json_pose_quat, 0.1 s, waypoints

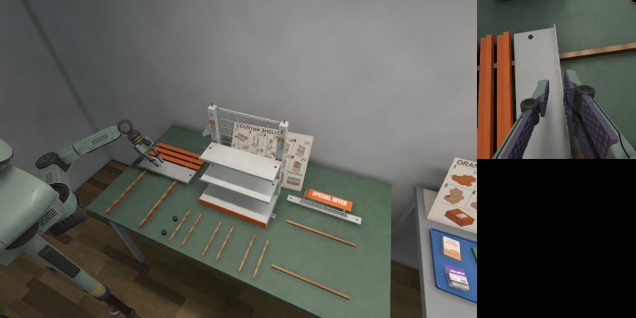R 709 -1 864, 3 -56 -82, -99 10 -10, 19. Base. Camera 58 -803 1796, 64 31 -70, 42 -91 -2
{"arm": {"position": [0.709, -0.001, 0.864], "rotation": [0.183, 0.629, -0.719, 0.233], "gripper": 0.019}, "base": [0.000, 0.000, 0.000]}

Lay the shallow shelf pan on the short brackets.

{"arm": {"position": [0.708, 0.017, 0.846], "rotation": [0.168, 0.660, -0.706, 0.195]}}
